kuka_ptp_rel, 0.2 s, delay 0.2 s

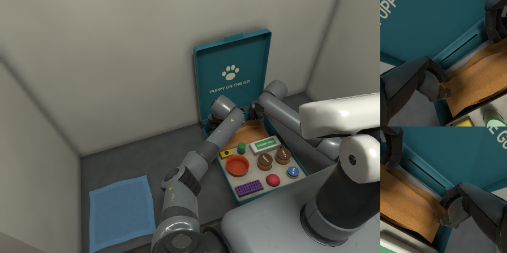R joints 20 33 -19 91 28 -79 27, 597 -291 72, -25 2 -97, 97 -6 -25, 25, tips 17 26 123, 25 68 125, 6 68 124, -13 40 67. L joints 54 0 -57 59 27 -75 58, 609 -111 72, -25 1 -97, -97 6 25, 26, tips 17 -26 123, 25 -68 124, 6 -68 125, -13 -40 67. Torso joints 702. Base. Camera -4 203 930, 62 -18 -76, -37 -93 -9

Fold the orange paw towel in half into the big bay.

R: PTP_REL {A1 -2.92, A2 0.81, A3 1.39, A4 5.50, A5 -1.30, A6 -0.06, A7 0.97}
R: GRIP(25.7)
L: PTP_REL {A1 -1.88, A2 2.10, A3 -0.23, A4 6.88, A5 -3.29, A6 -2.46, A7 2.23}
